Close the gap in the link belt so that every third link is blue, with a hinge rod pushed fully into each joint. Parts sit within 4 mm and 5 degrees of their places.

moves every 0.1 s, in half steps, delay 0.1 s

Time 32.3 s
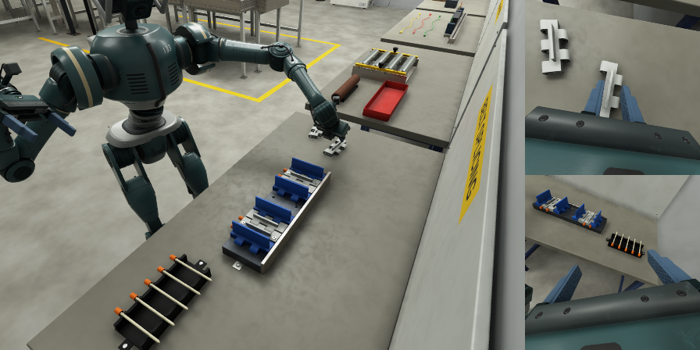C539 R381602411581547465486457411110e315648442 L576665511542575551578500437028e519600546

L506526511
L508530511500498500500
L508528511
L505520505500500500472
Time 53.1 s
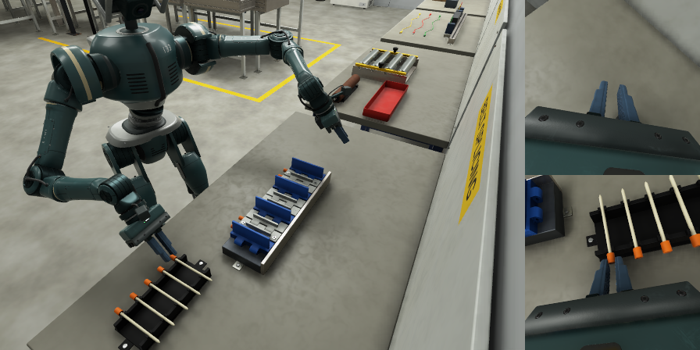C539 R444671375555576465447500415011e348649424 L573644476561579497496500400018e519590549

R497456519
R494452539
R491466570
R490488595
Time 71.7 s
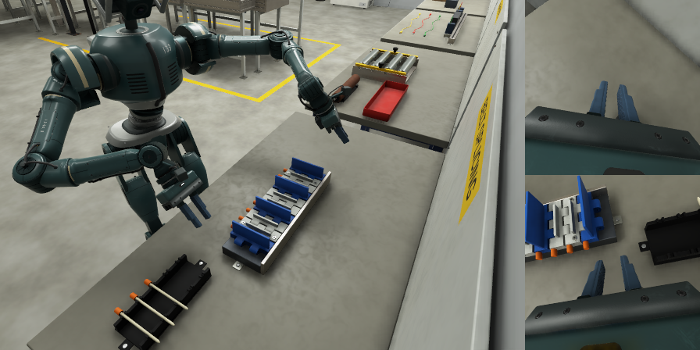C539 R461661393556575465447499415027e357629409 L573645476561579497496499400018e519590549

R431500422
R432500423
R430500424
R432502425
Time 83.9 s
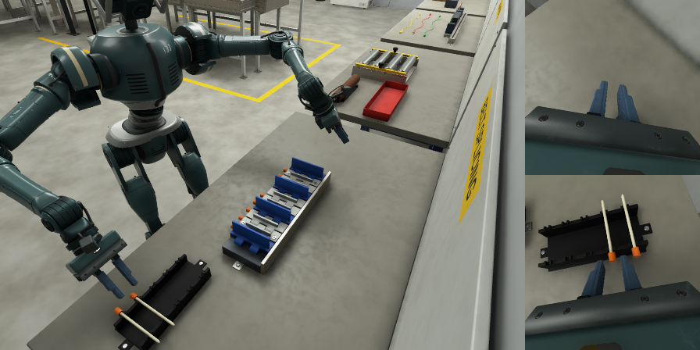C539 R426669348556575465446500416027e335617408 L573645476561579497496500400018e519590549

R508520497
R504510497
hold
hold
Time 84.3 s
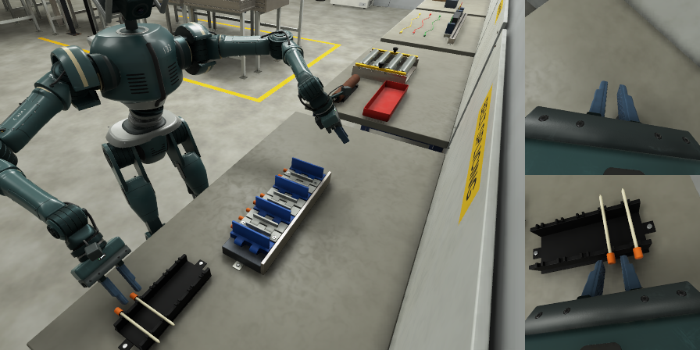C539 R427672347556575465446500416027e336618408 L573645476561579497496500400018e519590549

R500500500500500500473
hold
hold
hold
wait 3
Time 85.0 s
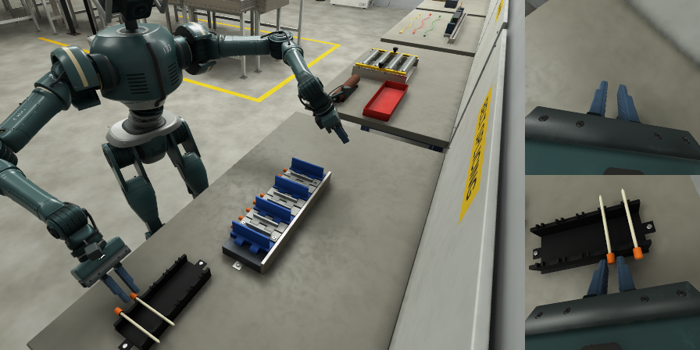C539 R427672347556575465446500416012e336618408 L573645476561579497496500400018e519590549

hold
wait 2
R500488500
R501474504
R505462521
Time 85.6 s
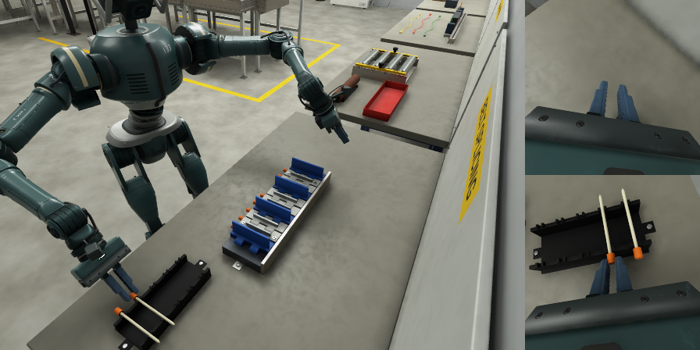C539 R427671347556575465446500416011e336618408 L573645476561579497496500400018e519590549

R511458543
R517472570
R524490591
R526500603
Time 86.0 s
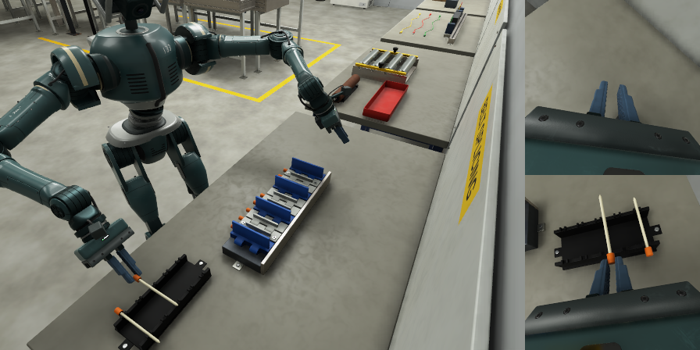C539 R429663356556575465446500416011e333615409 L573645476561579497496500400018e519590549

R526500603e498498500
R526500603e506504499
R528500603
R528500601
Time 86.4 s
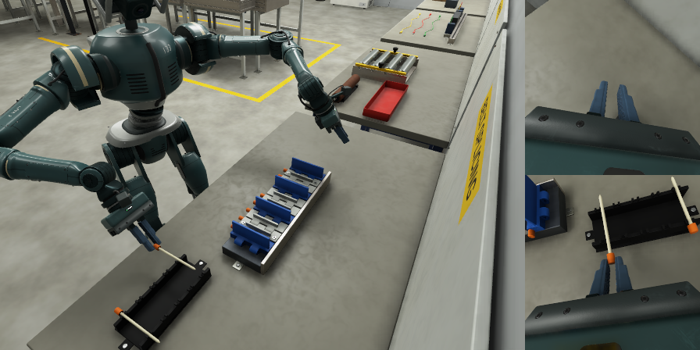C539 R436663379556575465447500415011e332615409 L573644476561579497496500400018e519590549

R530500601500498500500
R536498600
R543500597500500500500
R551500593e574536497
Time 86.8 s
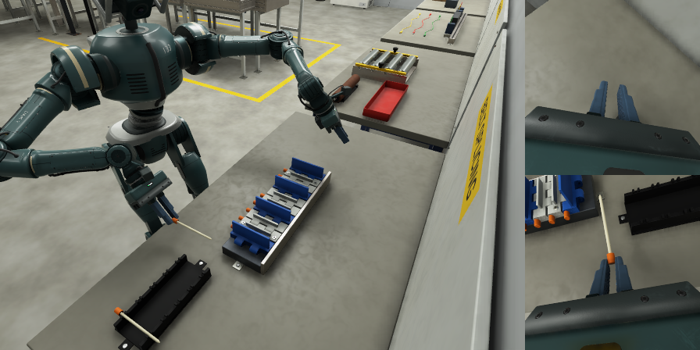C539 R443663401556575465447500415011e339621409 L573644476561579497496500400018e519590549

R556500591e587536501
R558500588e594536508
R560502590
R560500588
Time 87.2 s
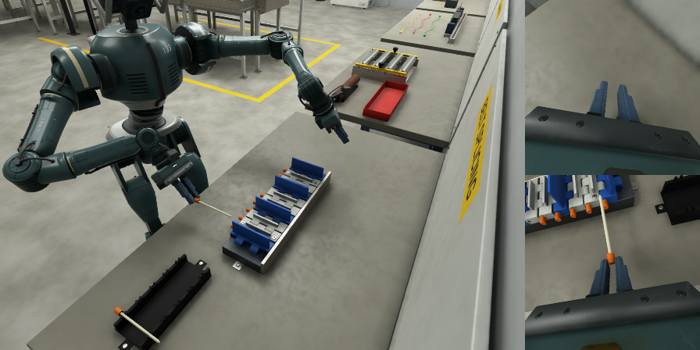C539 R455664421556575465447500415011e357630409 L573645476561579498496500400018e519590549

R558500588
R558498588
R558500588e595514542
R555502581e590492535
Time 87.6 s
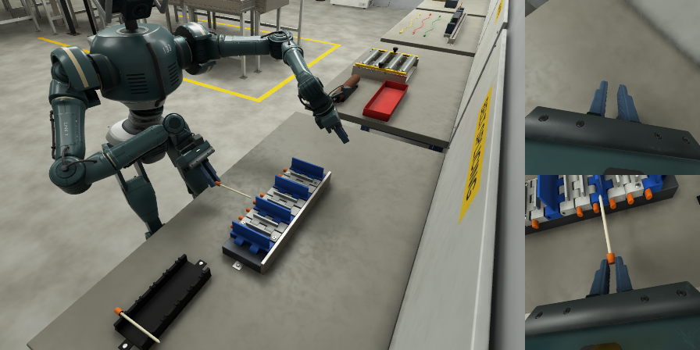C539 R468664440556575465447499415011e379636416 L573644476561579498496500400018e519590549

R547504572e581474524
R536506549e559468513
R524508527e535472505
R510506511e514484500
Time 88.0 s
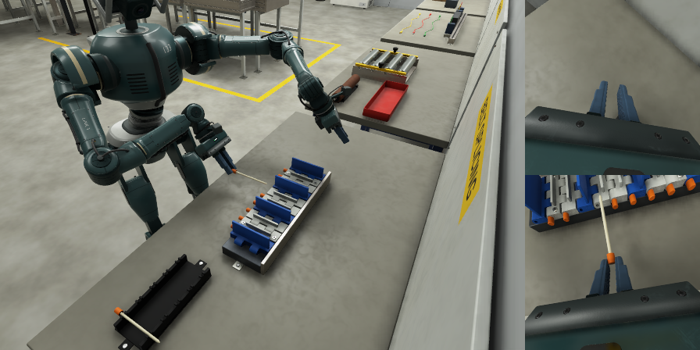C539 R479665454556575465447499415011e397632421 L573645476561579497496500400018e519590549

R503502504
hold
hold
R500512500
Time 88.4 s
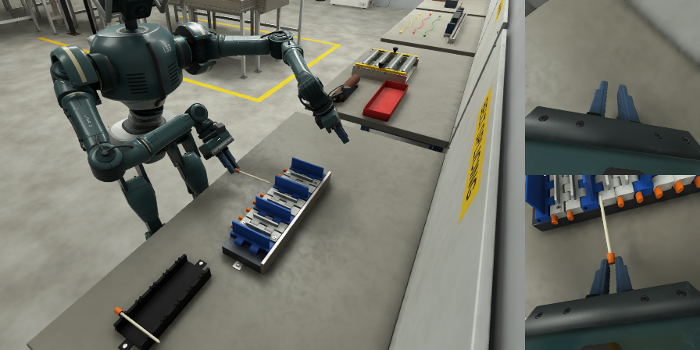C539 R480665456556575465447500415011e399630422 L573644476561579497496500400018e519590549

R502522500
R502528500500502500500e498506502
R502526502e502498500
R504516499e506490497
